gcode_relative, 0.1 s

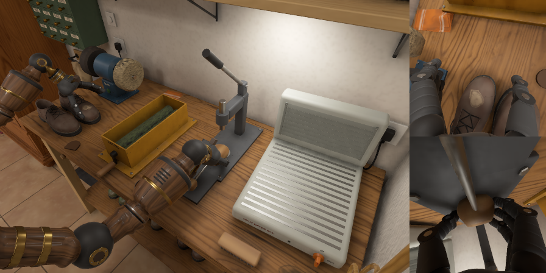R 784 -340 858, 68 15 -72, -2 98 19, 63, tips 0 -43 145, 23 35 147, 0 38 147, -23 28 147. L 685 253 926, 36 -42 -84, -93 -26 -27, 126, tips 0 76 145, 23 -74 147, 0 -74 147, -23 -74 147. Camera 236 -714 1550, 59 45 -67, 59 -81 -3

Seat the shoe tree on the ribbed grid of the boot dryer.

T1 G91 G1 X-5.8 Y-2.4 Z9.5 A-0.1 B0.0 C-0.5 S48.2
